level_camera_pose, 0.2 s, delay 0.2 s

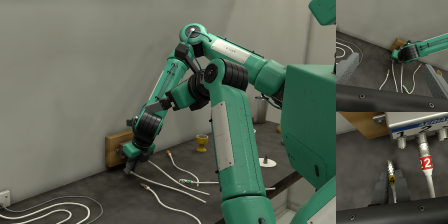R -111 578 1315, -31 91 29, 68 1 73, 11. L 8 226 956, -55 39 74, 68 -31 67, 110. Camera 605, 1 26 96, 100 -4 0
R472644579469591529568501573011 L502556489445539574568469567110

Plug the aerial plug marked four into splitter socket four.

R476630582469591527566500575000
